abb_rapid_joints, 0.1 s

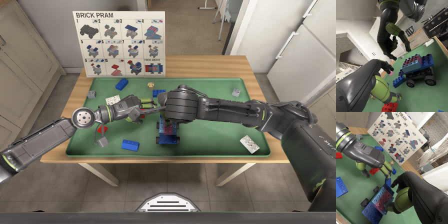R joints 60 20 -76 123 29 -99 74, 399 11 129, 1 0 -100, 98 22 1, 28, tips 15 16 124, 15 75 125, 7 44 74, -10 40 66, -21 38 59. L joints 25 51 -50 109 102 -21 -54, 439 82 80, 28 -52 -81, -37 72 -59, 70, tips 15 -4 125, 24 -90 126, 6 -88 126, -10 -40 66, -22 -39 59. Torso joints 455. Base. Head 0 55. Camera 94 3 593, 57 0 -82, 0 -100 0
T_ROB_R: MoveAbsJ [59.6,20.3,-75.6,122.9,28.8,-99.3,73.5], vmax, fine, tool0;
T_ROB_R: g_MoveTo 28.2;
T_ROB_R: Set_thumb [14.9,16.3,124.2];
T_ROB_R: Set_index [14.6,75.4,125.2];
T_ROB_R: Set_middle [6.5,43.6,73.8];
T_ROB_R: Set_ring [-10.1,40.2,65.8];
T_ROB_R: Set_little [-21.5,38.4,59.2];
T_ROB_L: MoveAbsJ [25.1,51.4,-49.6,109.1,102.2,-21.4,-54.2], vmax, fine, tool0;
T_ROB_L: g_MoveTo 69.8;
T_ROB_L: Set_thumb [14.8,-4.5,124.8];
T_ROB_L: Set_index [23.5,-90.2,125.9];
T_ROB_L: Set_middle [6.5,-88.4,126.2];
T_ROB_L: Set_ring [-9.8,-40.1,66.0];
T_ROB_L: Set_little [-21.5,-39.4,59.2];
Set_torso [455.2];
Set_base [0.0,0.0,0.0];
Set_head [0.0,55.1];

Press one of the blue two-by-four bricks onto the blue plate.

T_ROB_R: MoveAbsJ [60.6,31.1,-74.6,125.3,36.2,-81.4,56.1], vmax, fine, tool0;
T_ROB_R: g_MoveTo 15.5;
T_ROB_R: Set_thumb [14.9,24.8,124.2];
T_ROB_R: Set_index [15.1,63.5,125.2];
T_ROB_R: Set_middle [6.6,43.1,73.7];
T_ROB_R: Set_ring [-10.2,40.1,65.8];
T_ROB_R: Set_little [-20.9,38.6,59.0];
T_ROB_L: MoveAbsJ [41.9,44.6,-56.7,100.2,88.4,-37.5,-36.5], vmax, fine, tool0;
T_ROB_L: g_MoveTo 79.3;
T_ROB_L: Set_thumb [14.8,0.2,124.5];
T_ROB_L: Set_index [23.5,-94.4,125.6];
T_ROB_L: Set_middle [6.4,-93.9,125.7];
T_ROB_L: Set_ring [-9.9,-40.3,66.0];
T_ROB_L: Set_little [-21.6,-39.5,59.8];
Set_torso [456.2];
Set_base [0.1,0.1,0.0];
Set_head [0.1,55.0];
